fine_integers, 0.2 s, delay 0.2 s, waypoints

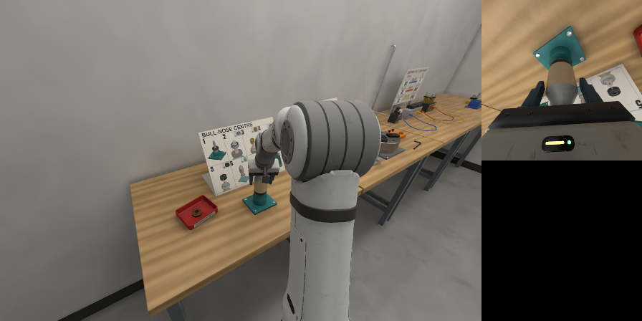R 595 -99 120, 32 -6 -95, 19 98 0, 70. Camera 11 129 609, 82 -20 -53, -24 -97 0
59545,-9932,11988,2676,27970,-450,6976

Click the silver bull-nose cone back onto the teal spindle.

58572,-9696,15988,2680,27965,-446,10976
